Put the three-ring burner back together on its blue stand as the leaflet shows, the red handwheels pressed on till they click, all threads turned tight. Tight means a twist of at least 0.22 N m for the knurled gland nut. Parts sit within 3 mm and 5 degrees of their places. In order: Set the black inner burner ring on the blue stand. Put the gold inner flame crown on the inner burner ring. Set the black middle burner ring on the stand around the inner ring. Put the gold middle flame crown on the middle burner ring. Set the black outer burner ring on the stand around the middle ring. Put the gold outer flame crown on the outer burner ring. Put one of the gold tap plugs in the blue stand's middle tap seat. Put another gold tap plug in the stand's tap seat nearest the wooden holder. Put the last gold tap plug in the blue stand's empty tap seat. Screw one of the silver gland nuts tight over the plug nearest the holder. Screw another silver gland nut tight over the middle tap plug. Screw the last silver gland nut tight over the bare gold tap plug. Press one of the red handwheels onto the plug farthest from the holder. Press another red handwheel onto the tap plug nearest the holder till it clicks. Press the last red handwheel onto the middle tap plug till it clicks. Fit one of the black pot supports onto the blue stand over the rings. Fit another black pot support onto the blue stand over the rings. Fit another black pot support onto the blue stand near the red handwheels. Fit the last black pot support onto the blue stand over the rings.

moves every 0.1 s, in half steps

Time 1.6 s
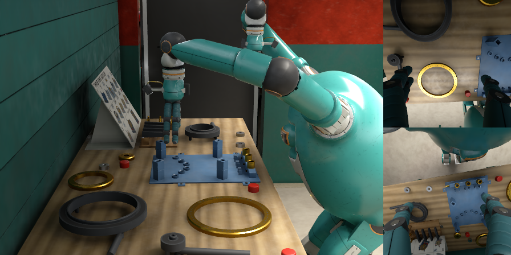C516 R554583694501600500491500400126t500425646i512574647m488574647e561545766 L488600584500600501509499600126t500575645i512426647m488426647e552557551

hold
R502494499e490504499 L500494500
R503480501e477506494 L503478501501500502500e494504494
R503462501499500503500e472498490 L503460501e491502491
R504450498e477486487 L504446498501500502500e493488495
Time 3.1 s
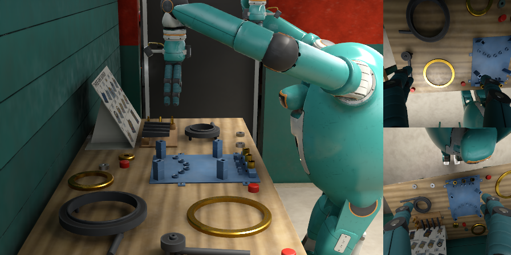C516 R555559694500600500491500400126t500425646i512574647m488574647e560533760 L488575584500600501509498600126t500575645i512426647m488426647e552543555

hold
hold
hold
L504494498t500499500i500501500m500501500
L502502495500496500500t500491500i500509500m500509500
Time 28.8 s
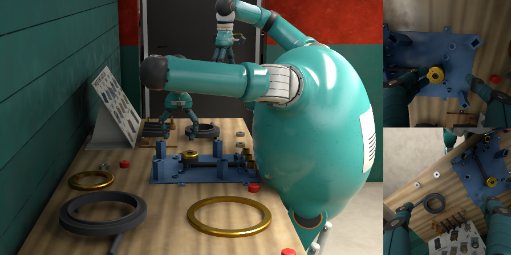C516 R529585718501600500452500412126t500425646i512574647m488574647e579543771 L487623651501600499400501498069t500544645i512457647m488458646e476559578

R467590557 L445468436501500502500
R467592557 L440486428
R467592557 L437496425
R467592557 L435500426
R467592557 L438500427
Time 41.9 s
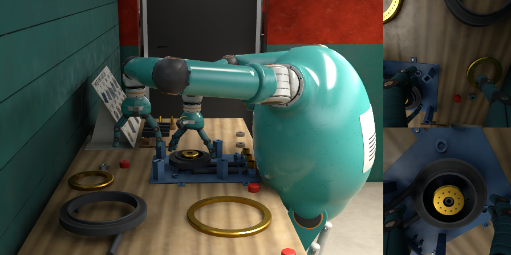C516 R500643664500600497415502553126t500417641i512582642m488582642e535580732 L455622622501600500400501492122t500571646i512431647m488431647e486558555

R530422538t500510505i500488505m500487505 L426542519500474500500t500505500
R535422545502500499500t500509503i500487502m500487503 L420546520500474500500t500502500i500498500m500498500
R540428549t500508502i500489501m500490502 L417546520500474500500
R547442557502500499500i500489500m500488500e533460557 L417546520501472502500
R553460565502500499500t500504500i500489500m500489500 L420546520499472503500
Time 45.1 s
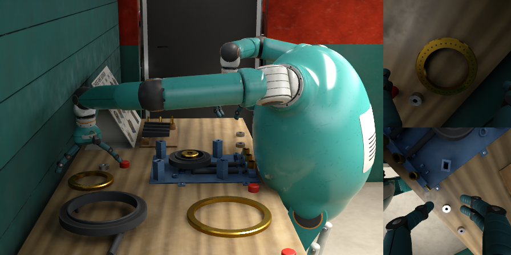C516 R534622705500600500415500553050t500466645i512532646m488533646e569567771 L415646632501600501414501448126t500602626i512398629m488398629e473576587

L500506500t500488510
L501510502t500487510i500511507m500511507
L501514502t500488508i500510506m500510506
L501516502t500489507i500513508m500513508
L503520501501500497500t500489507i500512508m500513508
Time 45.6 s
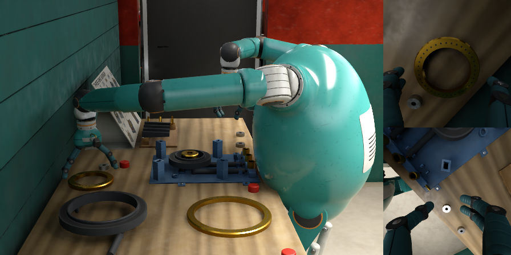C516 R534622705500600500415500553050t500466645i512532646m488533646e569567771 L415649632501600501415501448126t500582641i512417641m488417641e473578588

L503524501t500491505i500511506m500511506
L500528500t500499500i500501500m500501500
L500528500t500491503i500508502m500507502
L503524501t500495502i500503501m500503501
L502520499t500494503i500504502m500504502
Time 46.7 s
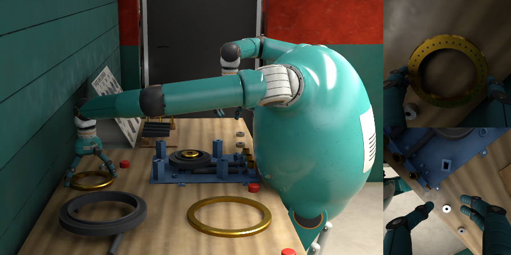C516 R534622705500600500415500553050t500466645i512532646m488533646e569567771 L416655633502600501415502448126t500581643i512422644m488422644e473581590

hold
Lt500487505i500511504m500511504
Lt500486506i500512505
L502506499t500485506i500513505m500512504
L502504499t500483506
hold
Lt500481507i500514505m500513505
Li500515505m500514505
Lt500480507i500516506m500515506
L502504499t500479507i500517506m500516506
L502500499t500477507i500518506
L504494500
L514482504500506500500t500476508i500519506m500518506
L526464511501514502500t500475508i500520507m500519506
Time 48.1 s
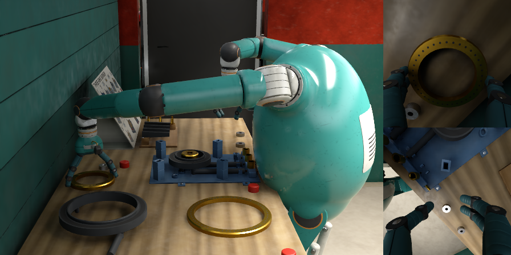C516 R533622705500600500415500553050t500466645i512532646m488533646e569567771 L416654633503600501414503449126t500579643i512422644m488422645e473580588

L546452518501522502500
L566450526500530500500t500473508i500522507m500520506
L578448531500536500500
L583450532499540498500t500471508i500523507m500522507e506462474
L586454533501540497500e506466481
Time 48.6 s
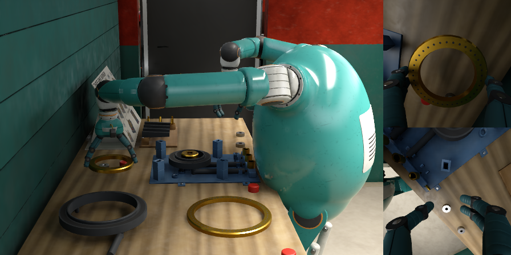C516 R534622705500600500415500553050t500466645i512532646m488533646e569567771 L434641639501600500403501476126t500579643i512422645m488422645e475571579

L589458534501540497500t500469508i500525507m500523507
L591468535502540499500
L593478534500540500500
L594490536499540498500
L595494537501540497500
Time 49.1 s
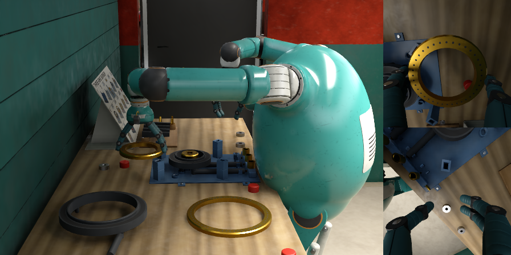C516 R534622705500600500415500553050t500466645i512532646m488533646e569567771 L456634647501600500400501509126t500579644i512422645m488422645e475567577

L597498536501540497500
L597498536499540498500
L598498538499540498500
L597500536502538499500e492500543
L588504532502534499500e493502542
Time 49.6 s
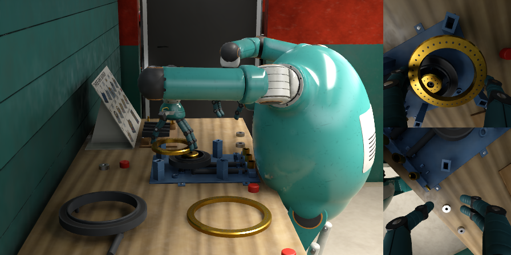C516 R534622705500600500415500553050t500466645i512532646m488533646e569567771 L485634658501600499412502548126t500579644i512422645m488422645e474567585

L573510526499530498500e495508541
L548514517499520498500e497512531
L528518510501512497500e499514519
L512516505e498510508
L503506501
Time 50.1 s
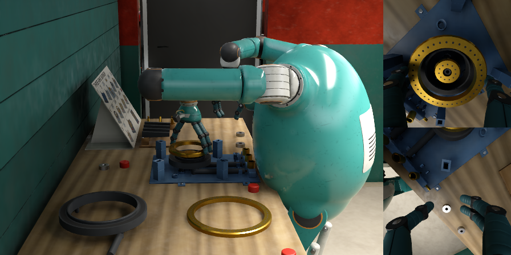C516 R533622705500600500415500553050t500466645i512532646m488533646e569567771 L497638662502600499422502562126t500579644i512422645m488422645e473570593

hold
L500498500500500500500
hold
L500500500
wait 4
L500500500
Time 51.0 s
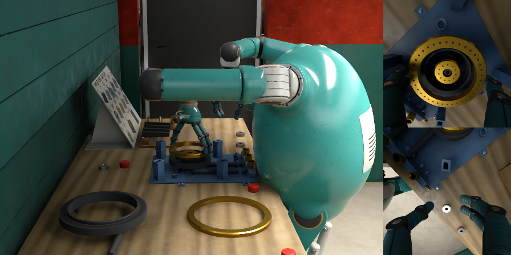C516 R534622705500600500415500553050t500466645i512532646m488533646e569567771 L497638662502600499422503562126t500579644i512422645m488422645e473570593

L500502500499500503500
L500506500
L501508502500500504500
L501508502
L500508500499500503500
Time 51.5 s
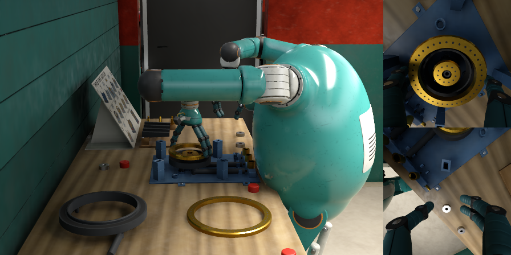C516 R534622705500600500415500553050t500466645i512532646m488533646e569567771 L496640662500600499422501562126t500579644i512422645m488422645e473571593

L500508500
L500508500
L502508499
L502508499
L500508500
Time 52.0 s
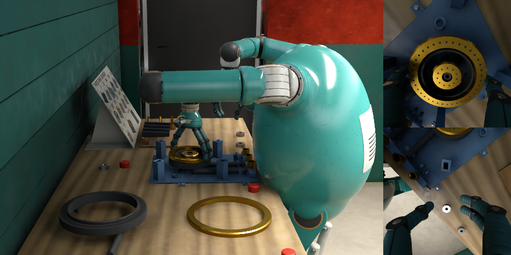C516 R534622705500600500415500553050t500466645i512532646m488533646e569567771 L497643662499600498422500562126t500579644i512422645m488422645e473573594

L500508500
L500510500
L500512500
L500496500t500471508i500527508m500524507
hold
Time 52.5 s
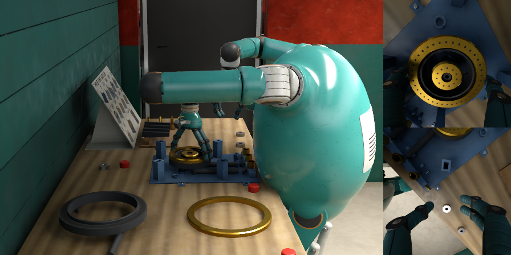C516 R534622705500600500415500553050t500466645i512532646m488533646e569567771 L497643662500600497422502562126t500578644i512421644m488422644e473573594

hold
hold
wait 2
L500502500t500485505i500513504m500512504
Lt500499500i500499500m500499500
Lt500501499i500499499m500498499
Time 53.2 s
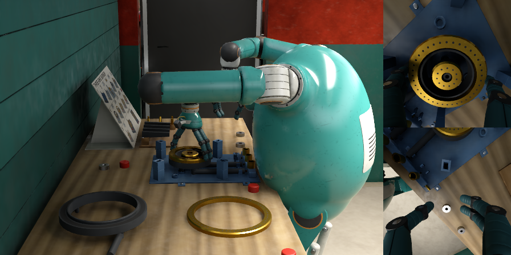C516 R534622705500600500415500553050t500466645i512532646m488533646e569567771 L497643662499600498422501562126t500580643i512421644m488421644e473573594

Lt500503499i500498499m500498499
Lt500504498i500497498m500497498
Lt500508495i500493495m500493495
Lt500508494i500492494m500493494
Lt500505496i500495496m500495496
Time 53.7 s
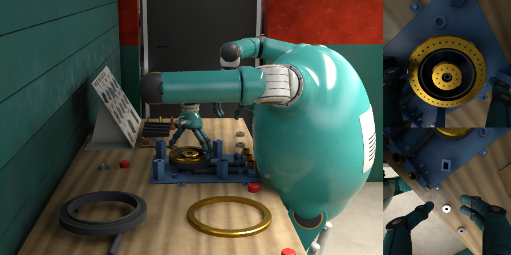C516 R534622705500600500415500553050t500466645i512532646m488533646e569567771 L497643662499600498422500562126t500589637i512413639m488414639e473573594

hold
L499498498
L499496498
L500488500t500493505i500506504m500505504
L501470502t500487508i500512507m500511507
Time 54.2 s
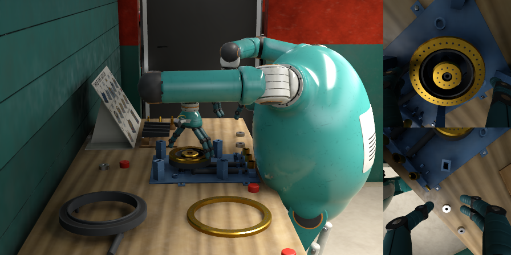C516 R534622705500600500415500553050t500466645i512532646m488533646e569567771 L496642662499600498422500562126t500588637i512413639m488413639e473572594

L500456500t500487508i500512508m500512508
L500450500t500488505i500511506m500513506
L500454500t500491502i500511503m500512503
L498468501t500493501i500512501m500512501
L500484500t500497500i500512500m500512500
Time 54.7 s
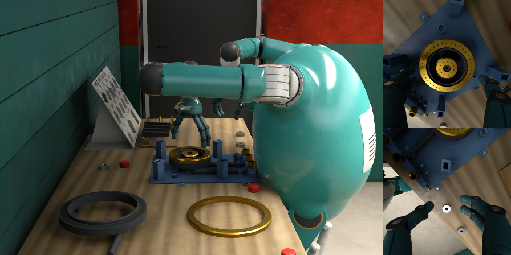C516 R534622705500600500415500553050t500466645i512532646m488533646e569567771 L496631662499600498422500562119t500570646i512434647m488434647e473566593

L500494500t500497500i500511500m500511500
Lt500492500i500511500m500511500
Lt500490500i500512500m500511500
Lt500490500i500511500m500511500
Lt500491500i500511500m500511500
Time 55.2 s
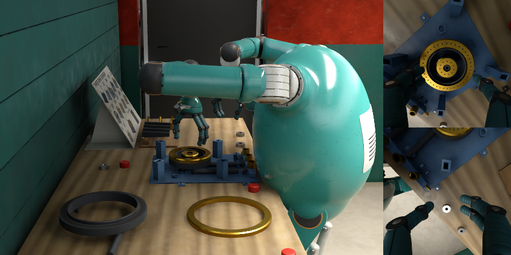C516 R534622705500600500415500553050t500466645i512532646m488533646e569567771 L496630662499600498422500562093t500560646i512449647m488449647e473566593

Lt500492500i500512500m500512500 B499501501
Lt500492500i500512500m500512500 B497505504
Lt500491500i500512500m500512500 B495510509
Lt500490500i500505500m500505500 B492516514
Lt500490500i500505500m500505500 B490521518
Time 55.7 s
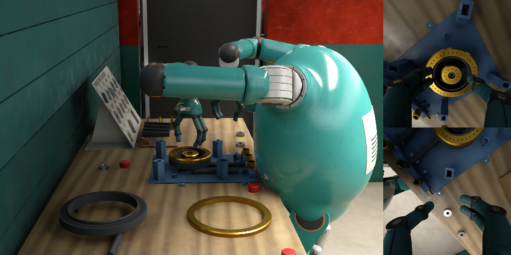C516 R532622698500600500414500550050t500466645i512532646m488533646e566567766 L496630654499600498420500560063t500545646i512465647m488465647e474566586

Lt500491500i500504500m500504500 B487525521
Lt500489500 B485528525
Lt500497499i500504499m500504499 B483531528
Lt500488498i500511498m500510498 B482533530
Lt500498500i500502500m500501500 B481535531
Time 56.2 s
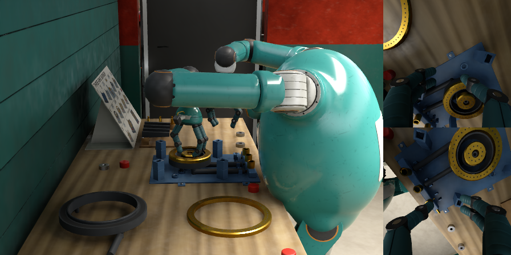C516 R527622674500600500409500542050t500466645i512532646m488533646e555567746 L496630626499600498414500552042t500532645i512474646m488473646e481566558

Lt500490498i500505499m500505499 B481536532
Lt500501501i500495501m500495501 B481537533
B480537533
B481535531
B482533530
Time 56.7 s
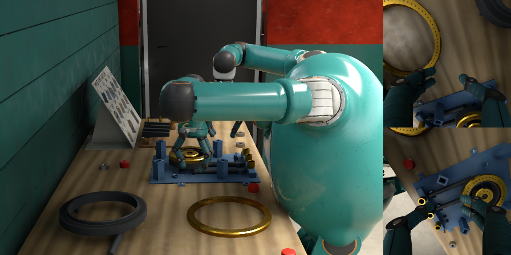C516 R525622644500600500405500530050t500466645i512532646m488533646e543567719 L500630593499600498409500541045t500531646i512470647m488470647e492566523

Lt500501500 B483531528
B485529525
B487525521
B489520518
B492515514
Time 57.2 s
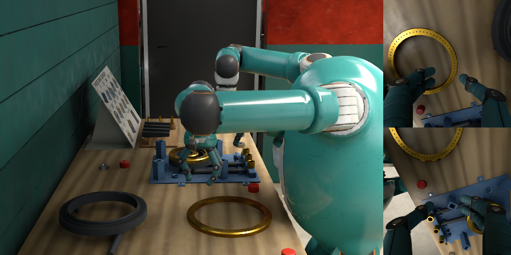C516 R525622623500600500403500522050t500466645i512532646m488533646e537567699 L505630570500600498406500533046t500532646i512470647m488469647e504566499

B495511510
B497506505
hold
hold
hold
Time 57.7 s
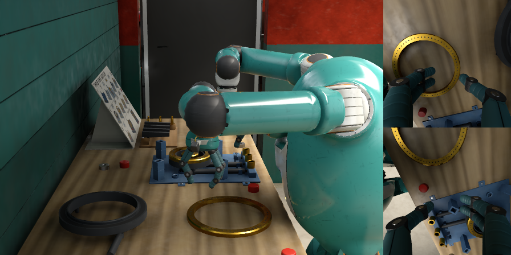C516 R526622621500600500402500521050t500466645i512532646m488533646e536567694 L506630567500600498405500532046t500532646i512470647m488469647e507566494

hold
hold
R494500497500504500500 L495500496500502500500
R485502494498508501500t500505500i500496500m500497500 L487500493503506501500
R467506486496522502500t500502500i500499500m500498500 L469502485504516503500
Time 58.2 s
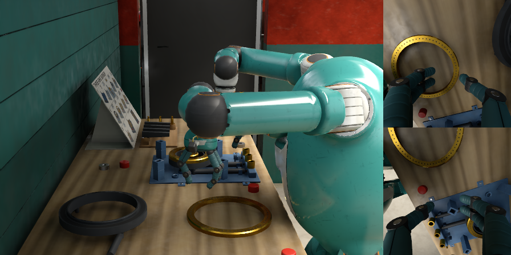C516 R524622620500600500403500524048t500467645i512532646m488532646e536567694 L504630566499600499406500534046t500532646i512470647m488469647e507566493

R446512475495536503500t500507499i500495499m500495500 L450504475505528502500
R422516465493548504500t500499500i500501500m500500501 L428506464508538502500
R408518461491558505500 L415508457510544506500
R402518457489562506500t500497501i500502501 L409508454509548509500
R401518456487564505500 L409508454509550509500
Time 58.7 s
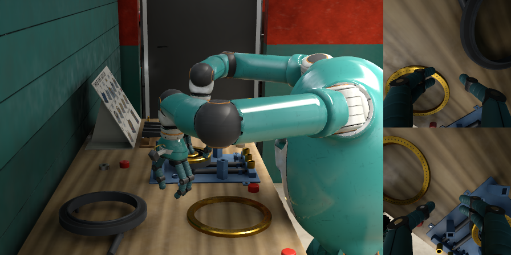C516 R501626610494600493427500569046t500468645i512531647m488531647e530571685 L483632556497600508426492567046t500532646i512470647m488469647e512568484

R399518457487564505500 L409506454509550509500
R399518457486564503500 L411508453507550510500
R401518456485564501500 L411508453508550511500
R401518456485564501500 L410508455509550513500
R399518457482562501500e479514436 L409508454508548514500
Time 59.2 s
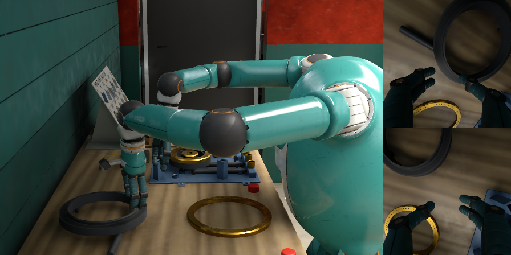C516 R474631598487598486478511597046t500468646i512531647m488531647e523577670 L459634544494598519464480591046t500532646i512470647m488469647e514571480

R399520457482562501500e481512431 L412508454508548514500
R402520457481562499500e484514424 L413508456506548515500
R409520458483558498500e487514421 L418512458506544515500
R426518467486546499500e491510428 L435512467505536513500
R446520475488532499500 L454514475503526510500
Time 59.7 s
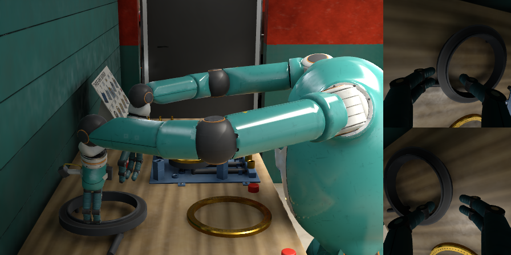C516 R451637588481596479527525593046t500468646i512531647m488531647e518581650 L438636534491596528503473596046t500532646i512470647m488469647e511577486

R469510485492518502500 L475508486502514508500
R488506495496508502500 L488506495
R497504499
R499502498500502500500 L500500500498502501500
hold
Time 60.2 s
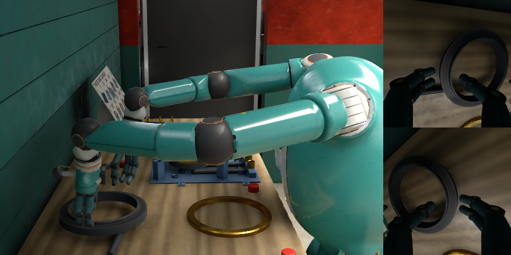C516 R448638586480595478532528590046t500468646i512531647m488531647e518582645 L435637533490595528508472596046t500532646i512470647m488469647e510578488

L500500500500500500500
hold
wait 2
R501504502 L501504502
R503508501 L502508504
R504520500 L504518507
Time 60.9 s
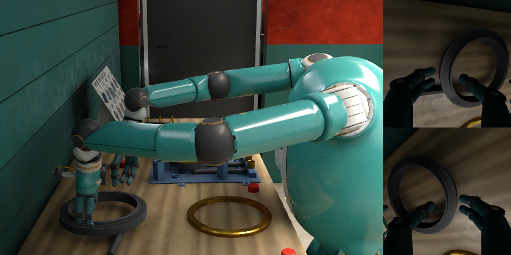C516 R448639586479595478533528590046t500468646i512531647m488531647e518582645 L436638533490595528508472596046t500532646i512470647m488469647e510578488

R506530499t500505500i500495500m500495500 L505528509t500495500i500504500m500504500
R506538499m500494500 L506536506i500505500m500505500
R503534501t500505500i500495500 L504534503t500494500i500505500m500505500
R501526502t500505500i500495500m500494500 L501524502502500499500t500494500i500505500m500505500
R500514500t500505500i500495500m500494500 L500514500t500494500i500505500m500505500
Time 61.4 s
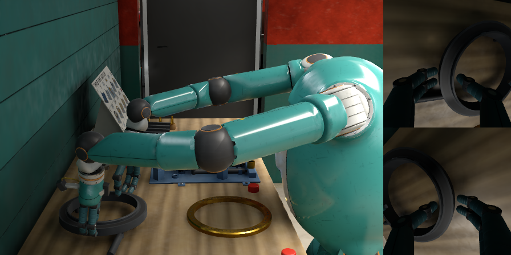C516 R449647586480595478533527590036t500473646i512526647m488526647e519587646 L436645535490595528508472596036t500527646i512474647m488474647e510582489

Rt500505500i500495500m500494500 Lt500494500i500505500m500505500
R500502500t500505500i500495500m500494500 L500502500t500494500i500505500m500505500
Rt500505500i500495500m500494500 Lt500494500i500505500m500505500
R500500500502500499500t500501500i500495500m500497500 Lt500494500i500505500m500502500
R500500500i500495500m500499500 Lt500493497i500505498m500505498
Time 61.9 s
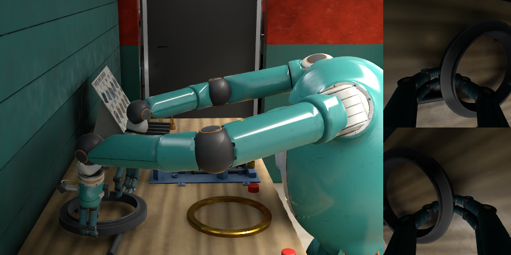C516 R449648586479595478533527590024t500478646i512519647m488519647e519587645 L436647535491595529508472596022t500519646i512480647m488479647e510583489

Ri500495500m500500499 Lt500480490i500515494m500516494
Rt500508497i500495498m500493497 Lt500468482i500525489m500526489
Rt500522491i500486494m500482493 Lt500466479i500527487m500528487
Rt500534482i500476488m500474488 L500498500i500527488
Rt500536480i500474487m500472487 L500498500500500500500m500527488
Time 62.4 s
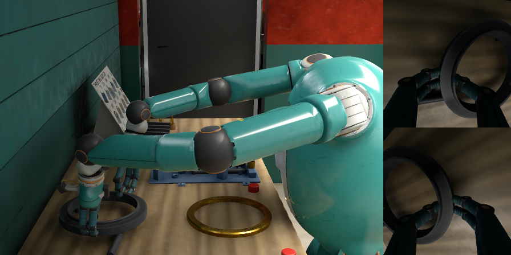C516 R449648586480596479533526591019t500480645i512516646m488516646e519587645 L436647535491595528508472596018t500517645i512482646m488481646e510583489

Ri500474487
hold
L500496500
R498496501
hold
hold
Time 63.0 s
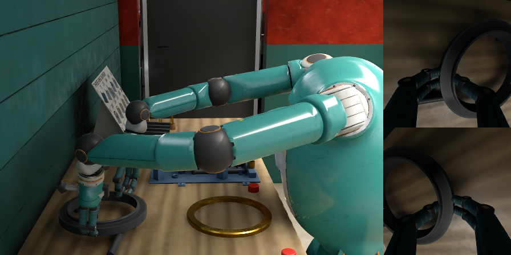C516 R449648586480596480533526591019t500480645i512516646m488516646e519587644 L436647535491596528508473596018t500517645i512482646m488481646e510582489

hold
R501492502 L500492500
R503486501 L502486499
R503470501 L502468499
R503456501 L502454499
R501446502 L500442500
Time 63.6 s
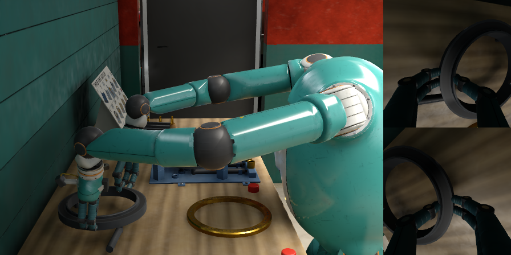C516 R449643586480596480533526591019t500480645i512516646m488516646e519584645 L436641535491596528508473596018t500517645i512482646m488481646e510580488

R501448502 L502446499
R501464502 L502462499
R503482501498500501500 L502480499
hold
hold
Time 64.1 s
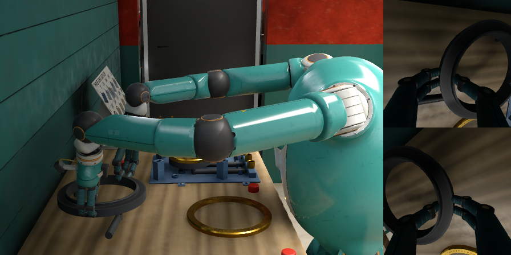C516 R449635586480596480532526591019t500480645i512516646m488516646e518581646 L436634535491596528508473596018t500517645i512482646m488481646e510576488

R501496502
hold
hold
B499498501
B498496503
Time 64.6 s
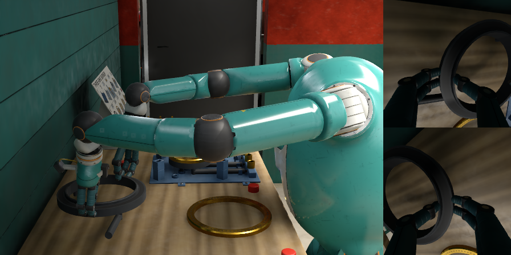C516 R449635586480596480532526591019t500480645i512516646m488516646e518580646 L436634535491596528508473596018t500517645i512482646m488481646e510576488

B497494506
B495493509
B494490511
B492488513
B491485516
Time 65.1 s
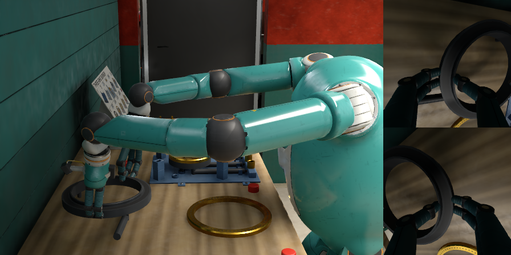C516 R452635585481596479530526592019t500480645i512516646m488516646e520581648 L441634534490596528505472596018t500517645i512482646m488481646e516576489

B490483518
B489481521
B487479523
B486477525
B485475527
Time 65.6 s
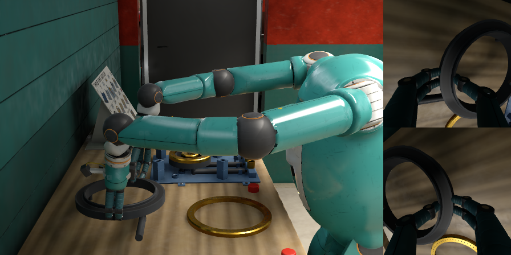C516 R460635583482596477522526594019t500480645i512516646m488516646e522581651 L454634531488596527497473596018t500517645i512482646m488481646e532576493

B484473529
B483471531
B482469532
B481468534
B480467536
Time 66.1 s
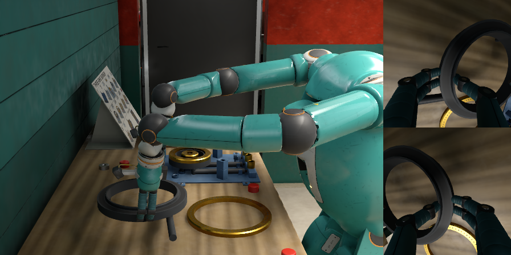C516 R472635582485596476511526596019t500480645i512516646m488516646e526581656 L472634529485596525486473595018t500517645i512482646m488481646e554576500

B480465537
B479464538
Rt500535480m500473489 L501494502 B479462540
B478461541
B477461542
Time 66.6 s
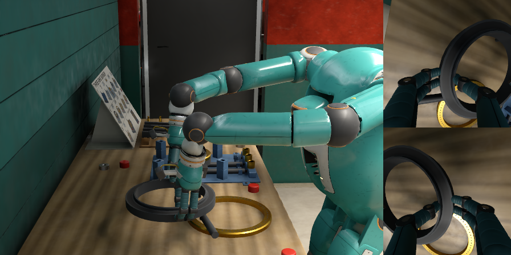C516 R485635582489596474498526597019t500480645i512516646m488516646e530581663 L492634530481596523473473592018t500517645i512482646m488481646e580576513

B477460543
B477459544
B476459544
B476459544
B476458544
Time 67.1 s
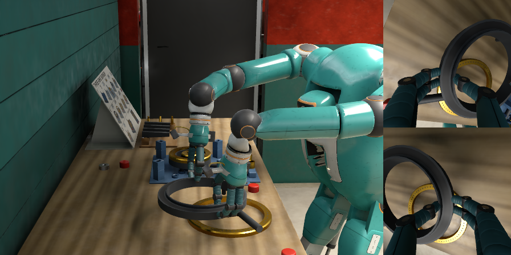C516 R504635585493596472481526595019t500480645i512516646m488516647e533581672 L520634534477596519457473586018t500517645i512482646m488481646e607576532

B476458544
B476458545
B476458545
B476458544
B476459543
